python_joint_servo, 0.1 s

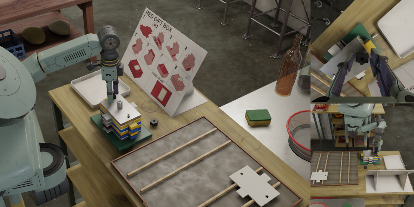R joints -106 111 68 100 64 107 -161, 508 345 132, 0 0 -100, 36 93 0, 41. Torso joints 557. Base. Camera 275 -860 1126, 24 72 -65, 95 -30 3
arm.servo_j([-1.849, 1.946, 1.178, 1.744, 1.113, 1.863, -2.816])
arm.gripper.move(0.041)
torso.move(0.557)
base.move(0.000, 0.000, 0.000)

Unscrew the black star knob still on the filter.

arm.servo_j([-1.845, 1.935, 1.173, 1.746, 1.122, 1.871, -2.599])
torso.move(0.558)
